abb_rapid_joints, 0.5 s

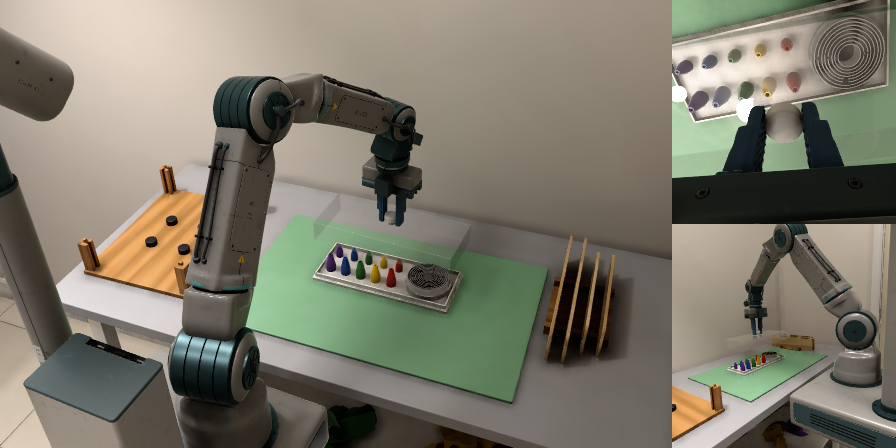R joints -11 32 -27 93 16 60 -15, 589 -77 177, 0 0 -100, -10 -100 0, 27. Torso joints 530. Base. Camera -516 -505 1026, 72 36 -59, 42 -90 -4
MoveAbsJ [-11.0,31.5,-27.0,92.8,15.9,59.8,-15.1], vmax, fine, tool0;
g_MoveTo 26.8;
Set_torso [529.7];
Set_base [0.0,0.0,0.0];

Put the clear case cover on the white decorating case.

MoveAbsJ [-10.3,37.1,-24.9,97.0,19.1,50.4,-19.9], vmax, fine, tool0;
g_MoveTo 0.0;
